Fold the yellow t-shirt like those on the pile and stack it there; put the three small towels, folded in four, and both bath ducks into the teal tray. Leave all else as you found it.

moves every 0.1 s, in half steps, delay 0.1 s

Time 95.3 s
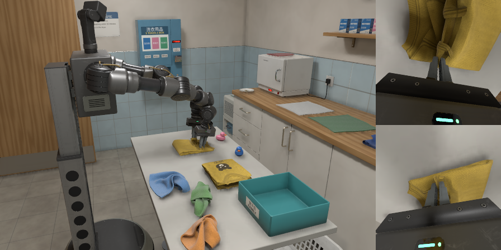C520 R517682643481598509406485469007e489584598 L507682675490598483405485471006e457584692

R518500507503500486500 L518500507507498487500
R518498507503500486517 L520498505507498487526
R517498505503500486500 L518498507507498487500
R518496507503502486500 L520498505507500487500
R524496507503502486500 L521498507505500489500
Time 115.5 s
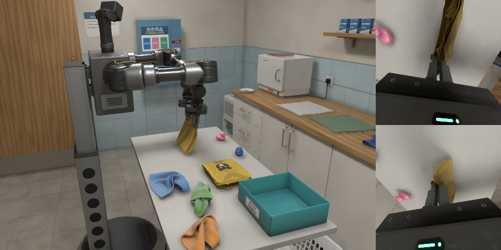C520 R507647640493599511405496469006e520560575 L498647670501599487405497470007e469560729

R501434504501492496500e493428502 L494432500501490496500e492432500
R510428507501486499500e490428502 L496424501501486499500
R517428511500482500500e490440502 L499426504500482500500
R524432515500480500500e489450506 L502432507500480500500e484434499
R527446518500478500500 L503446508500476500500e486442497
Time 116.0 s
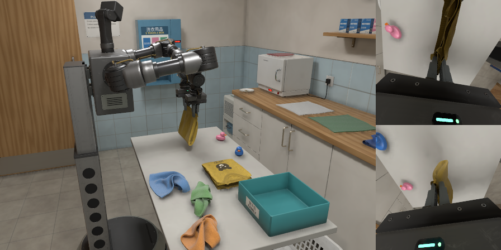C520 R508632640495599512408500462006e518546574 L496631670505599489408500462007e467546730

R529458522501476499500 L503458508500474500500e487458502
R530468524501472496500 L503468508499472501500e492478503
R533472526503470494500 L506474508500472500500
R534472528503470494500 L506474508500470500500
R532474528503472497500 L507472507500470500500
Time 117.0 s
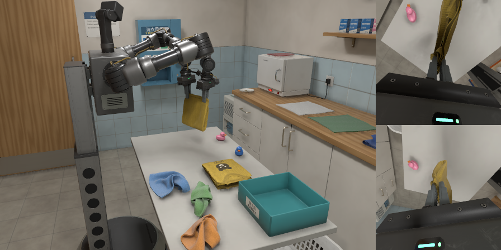C520 R523615652495599513434506425006e513533584 L499615673509599492435500424007e462529729

R529480531504472496500 L509480506500472500500
R526482531503472497500 L510482504500472500500
R524482529504472499500 L510482501500472500500
R524484529504472499500 L510484501500472500500e497478486
R523486528506474497500 L510486501500474500500e494470483
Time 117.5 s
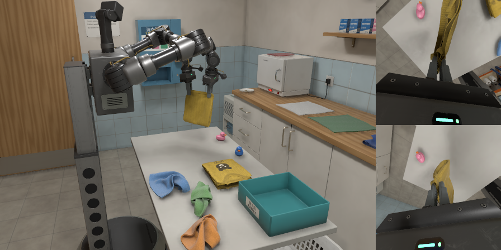C520 R530610660494599514454510412006e509530593 L501610674511599494454500411007e461527728

R522488529506474497500 L511488503500474500500e496474485
R520488528504476499500 L510488501500474500500
R519488527503476497500 L513490501500476500500
R516490527503478497500 L513492501500478500500
R516492524504478499500 L511492503500478500500
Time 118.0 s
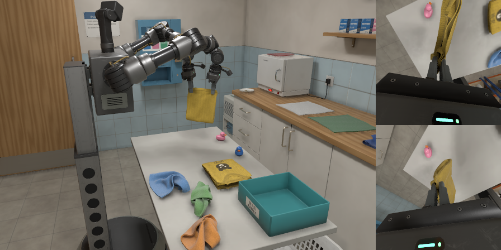C520 R535607667491598516473514405006e505530602 L504607675512599497474500403007e461522725

R516494521503480500500 L510492501500478500500
R514494520503482500500 L510492498500480500500
R513494521503482500500 L510494498500482500500
R512496520503484500500 L508494500500484500500
R509496517501486499500 L507496501500486500500
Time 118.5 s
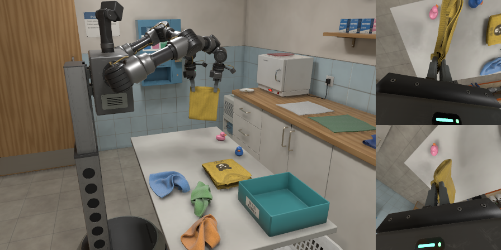C520 R538605672489598517490516402006e500532612 L507605675512599499491500400007e462522723

R504496510501492499500
hold
hold
R501500499
hold
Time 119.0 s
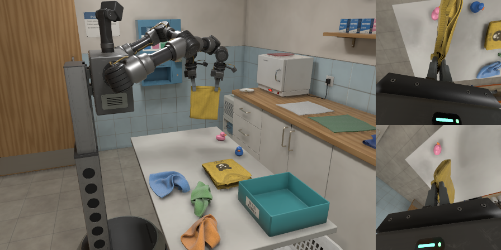C520 R540605674488598517496517402006e498533615 L508605675512599499497500400007e462522722

hold
hold
hold
hold
hold
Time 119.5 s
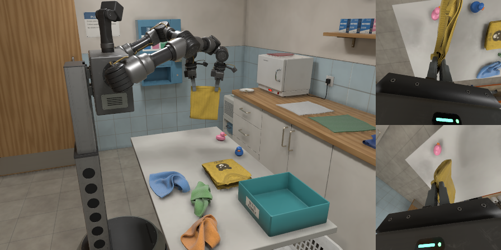C520 R540605674488598517496517402006e498533615 L508605675512599499497500400007e462522722

hold
B500500497
B500500492
B499500485
B498500478
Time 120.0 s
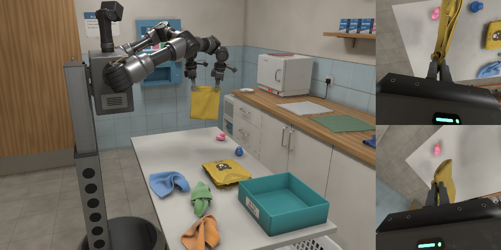C520 R540605673488598517495517402006e498533615 L508605674512599499496500400007e463522721

R500498494 L501498496 B498500471
L500498494 B498500464
B497500457
L500500497 B497500452
R500500497 B497500446
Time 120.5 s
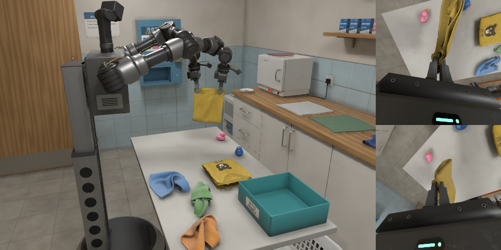C520 R544605655491598519484517403006e496533602 L513605660512599498485500401007e473522712

B496500440
B495500436
B495500432
R499498499 B495500426
B495500423
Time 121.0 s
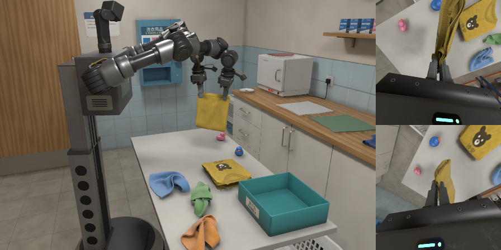C520 R547605620495598520463517409006e488533578 L517605631511599495464500407007e489522690

L500500497 B495500419
B495500417
L497500497500502500500 B495501415
L497498500 B494501413
R497498500500502500500 B494501412
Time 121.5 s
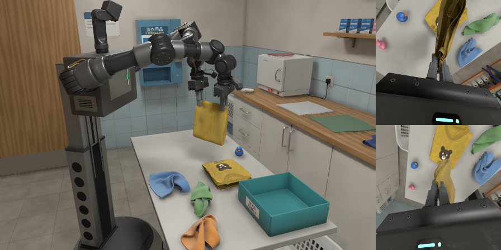C520 R538605573501598521439517423006e469533550 L513605592509599492438500421007e503522657

B494501413
R497498500 B494501412
B494501413
B495501414
B495501414
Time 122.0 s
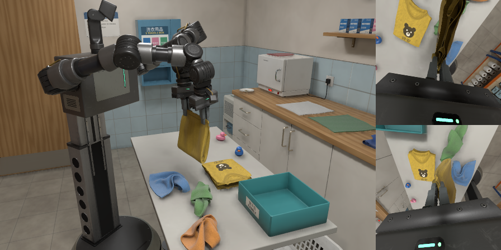C520 R513605528508598520417517447006e441533528 L495605554506599490417500445007e507522619

B495501418
B495501421
B495501424
B495500427
B495500432
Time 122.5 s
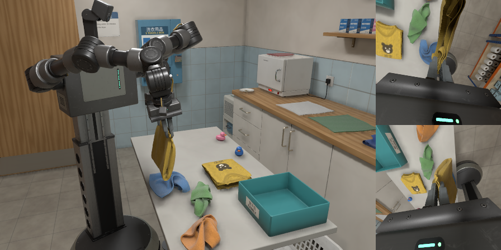C520 R481605497513598517406517471006e409533516 L472605527504599489405500469007e499522584

R501500501 B496500436
B496500442
L503500503 B497500447
B497500454
R503498503 B498500459
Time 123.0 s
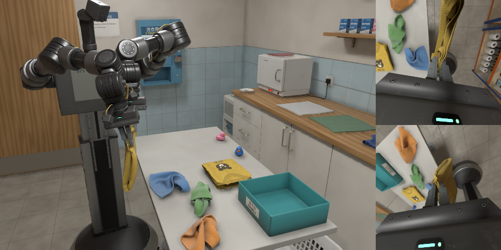C520 R446605478517598513402517495006e384533513 L444605509501599488400500494007e486522560

B498500465
B498500473
B498500479
R501500501 B499500486
R503500503 L503498503
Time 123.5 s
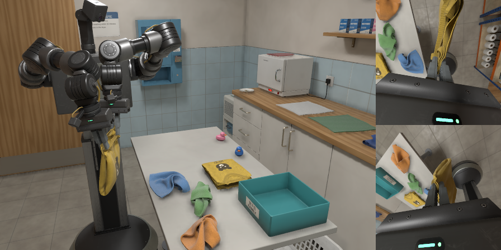C520 R428605472518598511402517507006e371533515 L430605503499599488400500506007e478522548

B503500498
R503500500 B508500500
L501500499500500500500 B515500500
L501502496 B523500500
B530500500
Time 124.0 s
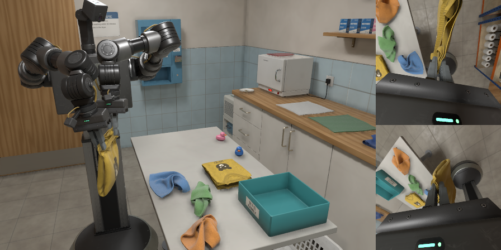C520 R428604469518598511402517508006e370533512 L429604501499599488400500507007e478522544

B537500500
B543500500
B550500500
B555500500
B559500500
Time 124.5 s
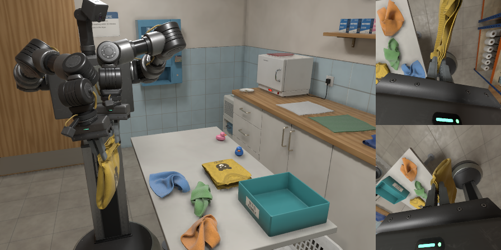C520 R433605450518598511402517508006e376533493 L435605481499599488400500507007e484522525

B562500500
B565500500
B568500500
B570500500
B571500500
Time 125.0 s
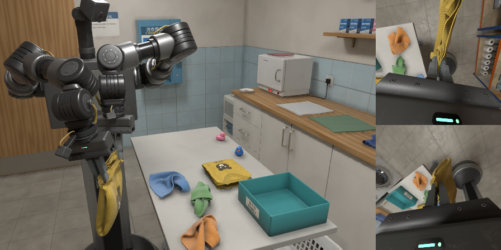C520 R443605418518598511402517508006e385533461 L445605449499599488400500507007e493522493

B570500500
B568500500
B567500500
B565500500
B562500500
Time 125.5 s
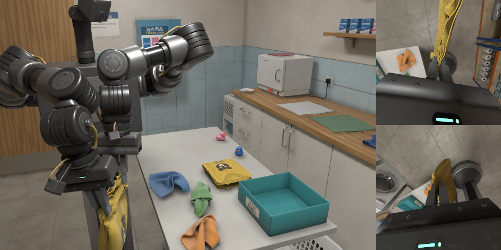C520 R453605382518598511402517508006e396533426 L455605414499599488400500507007e503522458

B558500500
B553500500
B548500500
B541500500
B535500500
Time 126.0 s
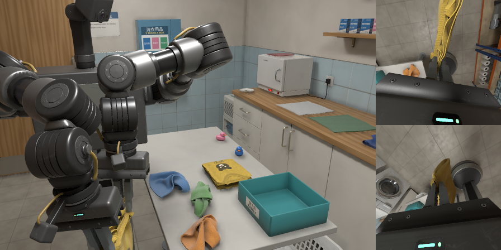C520 R461605354518598511402517508006e404533398 L463605385499599488400500507007e512522430

B529500500
B522500500
B514500500
hold
B502500502
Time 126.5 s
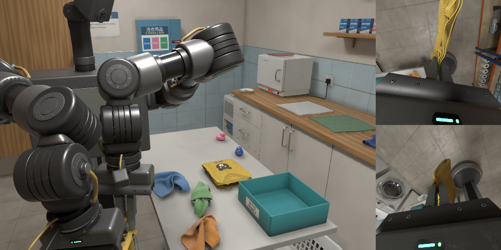C520 R465605340518598511402517508006e408533384 L467605372499599488400500507007e515522417

B500500507
B500500513
R501500499500500500500 B500500520
B501500526
R504500501 B501500532
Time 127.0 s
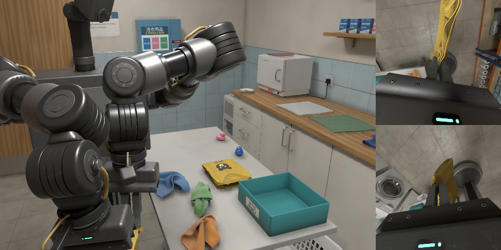C520 R470605342518598512402517505006e412533384 L471605374500599488400500504007e518522419

L503500503 B501500537
B502500542
B502500548
B502500552
R501500499500498500500 B502500558
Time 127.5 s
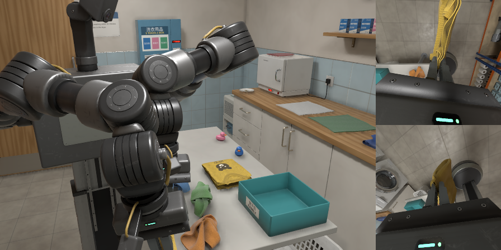C520 R489605350516598514402517493006e427533384 L486605381501599488400500491007e528522434

R501500501 L500498503 B503500561
L500498503500498500500 B503500567
B503500571
B502500574
R500498503 B503500577
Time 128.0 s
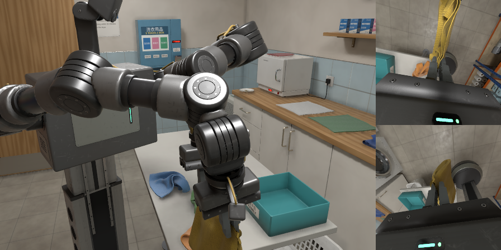C520 R522605371512598518407517468006e453534388 L512605400504599489406500467007e539522460

R500498503 B503500580
B503500582
B503500586
B504500587
B504500588
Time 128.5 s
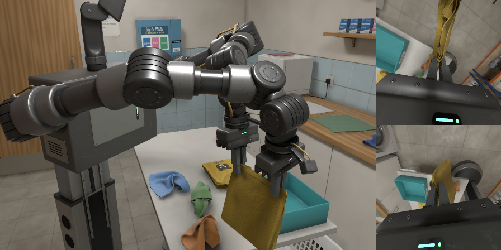C520 R554605406507598520420517443006e482534403 L535605431507599490419500441007e544522496

B503500589
L499498501 B503500590
L497498503 B503500590
B504500589
B504500590
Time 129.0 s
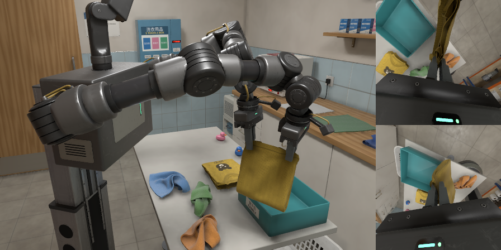C520 R576605453500598521442517420006e508534427 L550605471510599493442500418007e538522535

B504500587
B503500587
B503500584
B503500581
B503500579
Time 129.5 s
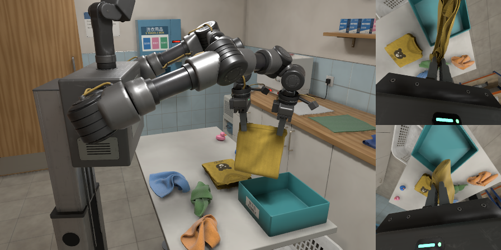C520 R581605504493598520470517406006e525534458 L551605513511599496471500404007e519522570

B503500576
B503500571
L500500497 B503500568
B503500564
R500498497 B503500560
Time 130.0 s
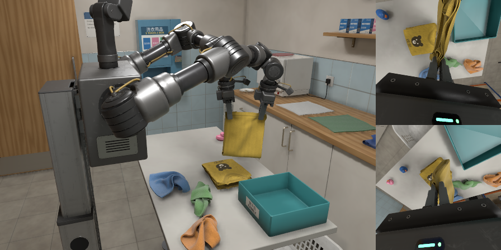C520 R573605546488598517496517402006e531534487 L541605547512599499497500400007e496522594

B502500555
B502500549
L500498497 B502500544
B502500539
R501500496 B501500534
